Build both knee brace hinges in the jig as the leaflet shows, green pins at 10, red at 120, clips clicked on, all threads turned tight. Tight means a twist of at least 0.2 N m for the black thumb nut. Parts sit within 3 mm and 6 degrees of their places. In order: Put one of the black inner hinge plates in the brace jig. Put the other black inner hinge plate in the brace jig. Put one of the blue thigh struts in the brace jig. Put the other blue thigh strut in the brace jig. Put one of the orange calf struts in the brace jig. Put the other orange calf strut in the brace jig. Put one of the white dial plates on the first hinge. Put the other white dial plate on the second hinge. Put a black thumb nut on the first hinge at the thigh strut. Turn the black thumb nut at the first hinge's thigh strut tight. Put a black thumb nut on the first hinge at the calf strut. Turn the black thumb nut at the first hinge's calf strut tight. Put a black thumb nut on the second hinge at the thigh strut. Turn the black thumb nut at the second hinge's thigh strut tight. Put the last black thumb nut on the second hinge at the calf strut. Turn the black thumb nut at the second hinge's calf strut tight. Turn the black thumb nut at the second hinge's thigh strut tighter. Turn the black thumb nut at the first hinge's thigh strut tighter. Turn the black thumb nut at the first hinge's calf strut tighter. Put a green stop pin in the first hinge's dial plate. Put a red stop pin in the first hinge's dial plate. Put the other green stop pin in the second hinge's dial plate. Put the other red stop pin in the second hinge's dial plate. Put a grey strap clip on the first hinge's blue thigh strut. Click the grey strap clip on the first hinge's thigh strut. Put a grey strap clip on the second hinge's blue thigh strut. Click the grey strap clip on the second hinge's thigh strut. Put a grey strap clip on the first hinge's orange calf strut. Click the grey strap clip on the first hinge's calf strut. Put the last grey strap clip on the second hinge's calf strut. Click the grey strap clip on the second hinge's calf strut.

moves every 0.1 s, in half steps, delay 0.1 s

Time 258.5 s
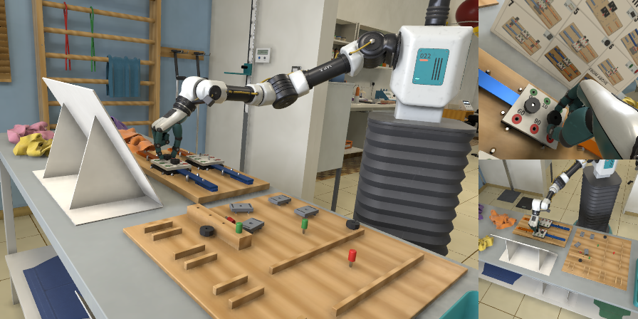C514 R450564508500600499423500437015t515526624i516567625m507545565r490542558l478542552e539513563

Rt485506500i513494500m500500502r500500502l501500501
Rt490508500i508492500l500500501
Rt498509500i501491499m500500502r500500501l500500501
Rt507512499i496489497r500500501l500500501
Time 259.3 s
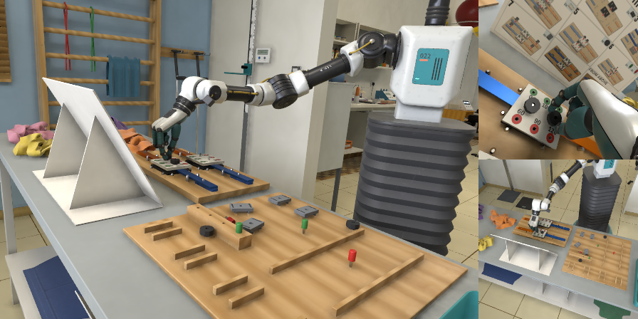C514 R450564508500600499423500437003t502534625i528558626m507545568r490542561l478541555e539513563

Rt512508498i494491496m500500501l501500501
Rt512509498i493491496
Rt513510497
Ri495489496
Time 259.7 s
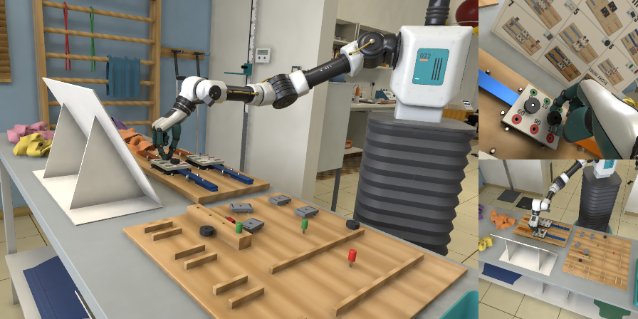C514 R450564508500600499423500437008t506530625i523561626m507545569r490542562l479541555e539513563

Rt511513496i496488496
Ri497488496
Rt504500499i497501499
Rt502497500i499504500
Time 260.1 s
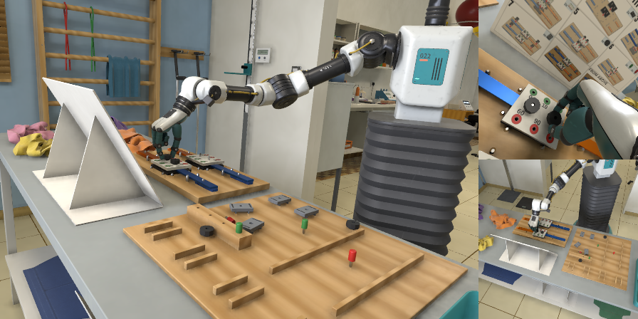C514 R450564508500600499423500437012t513527625i516563626m507545569r490542562l479541556e539513563

Rt501497500i500504500
Rt497498500i505503500
Rt490501500i510499500
Rt486505500i514495500
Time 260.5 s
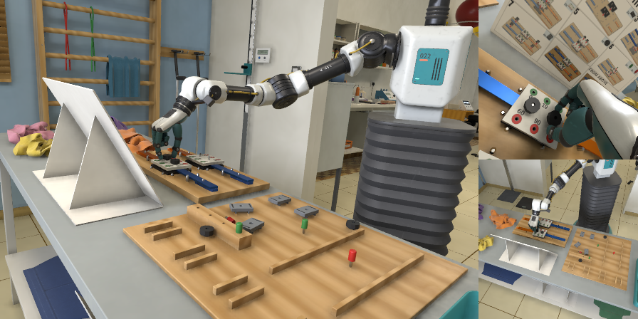C514 R450564508500600499423500437017t514524625i516568626m507545569r490542562l479541556e539513563

Rt487507500i512493500
Rt495509499i505492499
Rt504511499i497490498
Rt510513499i493488497
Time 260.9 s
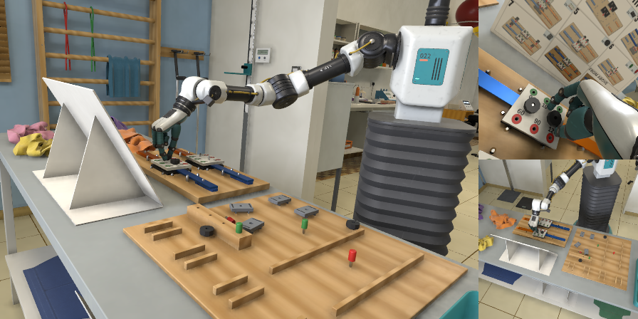C514 R450564508500600499423500437007t499531625i531561626m507545569r490542562l479541556e539513563

Rt512508499
Ri494491497
Rt511508499
Rt511508498i494491496
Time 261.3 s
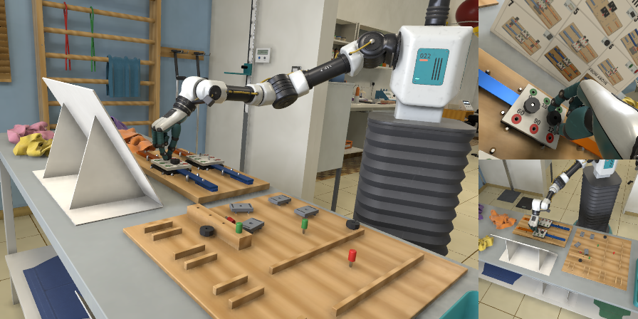C514 R450564508500600499423500437004t503533625i528559626m507545569r490542562l479541556e539513563

Rt512509498i494490496
Rt513510497i493490496
Rt513511497i494489496
Rt512512496i495488495
